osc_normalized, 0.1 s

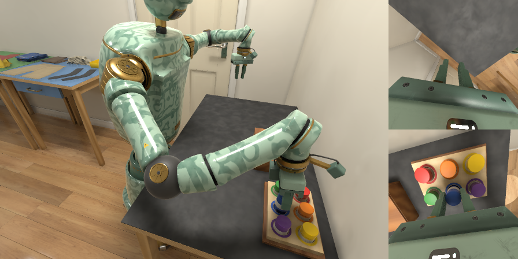R 597 -304 869, 16 -1 -99, 2 -100 1, 33. L 375 395 949, -1 0 -100, -86 -51 1, 24. Base. Camera 464 -676 1298, -26 79 -56, 95 32 1

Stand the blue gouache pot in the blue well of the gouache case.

[-0.001, 0.000, -0.004, 0.000, 0.000, 0.000, 0.49, 0.000, 0.000, 0.000, 0.000, 0.000, 0.000, 0.56, 0.000, 0.000, 0.000]
